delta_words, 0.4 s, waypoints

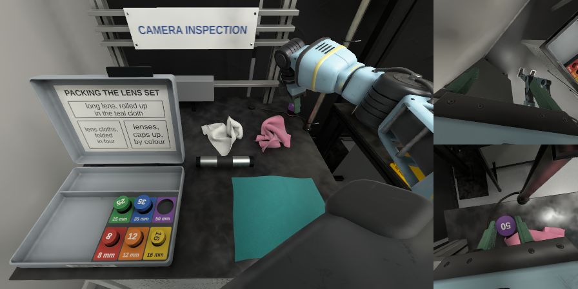R 303 390 602, 36 93 4, 10 1 -100, 39. L -545 182 -83, 0 100 0, 87 0 50, 110. Base. Head -30 45. Camera 465, 0 71 71, 100 0 0

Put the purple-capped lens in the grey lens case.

R left 40 up 49 near 27 ccw 8 close 5 L right 0 B500500500
